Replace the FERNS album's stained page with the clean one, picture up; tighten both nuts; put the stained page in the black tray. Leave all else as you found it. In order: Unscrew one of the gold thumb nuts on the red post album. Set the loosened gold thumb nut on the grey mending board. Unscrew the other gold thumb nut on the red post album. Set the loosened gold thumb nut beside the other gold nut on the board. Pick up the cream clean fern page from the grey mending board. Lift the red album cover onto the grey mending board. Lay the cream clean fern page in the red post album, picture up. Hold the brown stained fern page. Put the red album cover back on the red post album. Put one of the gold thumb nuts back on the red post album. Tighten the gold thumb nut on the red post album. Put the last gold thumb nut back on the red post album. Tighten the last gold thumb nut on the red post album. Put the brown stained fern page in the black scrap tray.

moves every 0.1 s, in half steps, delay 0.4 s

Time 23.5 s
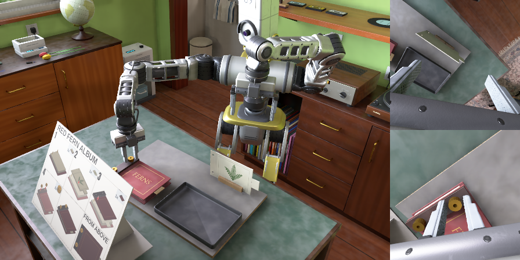C533 R442703512500600500587500550020e441650584 L545641488500600500596500472110e607600522

R500500500500406500500
R500500500500388500500
R500500500500384500500
R500500500500382500500e501494502
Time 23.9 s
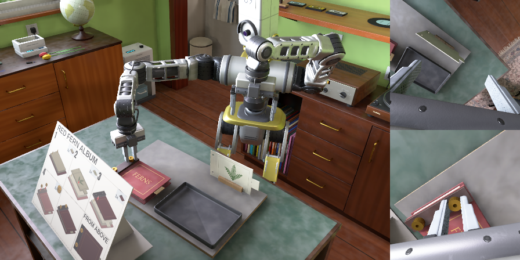C533 R442703512500600500577500563020e441650584 L545641488500600500596500472110e607600522

R500500500500382500500
R500500500500382500500
R500500500500382500500
R500500500500382500500
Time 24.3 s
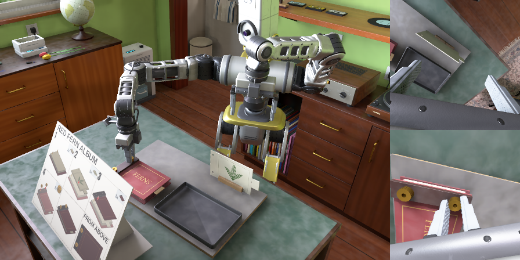C533 R442703512500600500501500600020e441650584 L545642488500600500596500472110e607600522

R500500500500382500500
R500500500500384500500
R500500500500384500500e501492502
R500500500500382500500
